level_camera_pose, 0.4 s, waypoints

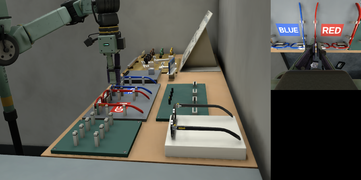R -88 234 882, 0 100 0, -20 0 -98, 3. Camera 1119, -2 30 95, 100 7 0
R478559470500600500480500402003

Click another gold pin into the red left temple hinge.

R476561471500600500480500402000
